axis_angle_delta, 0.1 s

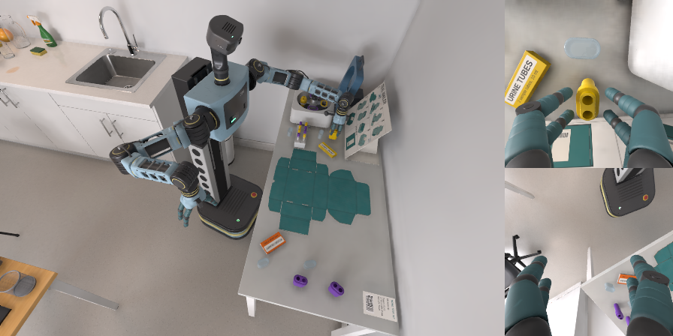R 218 -471 272, 0 0 -100, 34 94 0, 112, tips 19 -66 131, 19 66 131, -19 66 131, -19 -66 131. L 530 431 62, 0 0 -100, -17 98 0, 44, tips 19 30 131, 19 -30 131, -19 -30 131, -19 30 131. Base. Camera 612 -759 1094, -30 54 -79, 88 47 -1

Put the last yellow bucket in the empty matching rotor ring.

right position: 0.0 0.0 0.0; rotation: -0.95 -0.32 -0.04 0.1; thumb: 0.0 0.0 0.0; index: 0.0 0.0 0.0; middle: 0.0 0.0 0.0; ring: 0.0 0.0 0.0
left gripper: 3.0; thumb: 0.0 -1.2 0.0; index: 0.0 1.1 0.1; middle: 0.0 1.1 0.1; ring: 0.0 -1.2 0.0
base: 0.0 0.0 0.0
